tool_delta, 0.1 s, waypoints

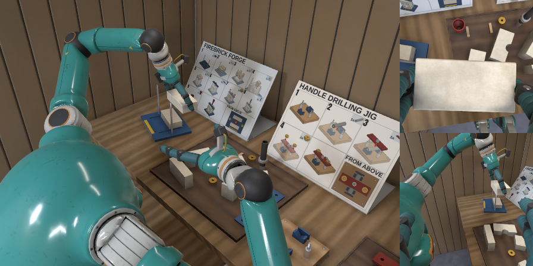R -15 533 738, -51 14 85, 86 1 51, 126, tips 0 -75 146, 12 74 147, -12 74 147. L -60 625 1109, 34 92 18, 50 -1 -87, 108, tips 0 62 146, 12 -63 147, -12 -63 147. Base. Camera 895, 0 57 82, 100 0 0

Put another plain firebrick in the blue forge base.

R501499500500500500500 L475428509501500498485t500467500i500527502m500527502 B500500500
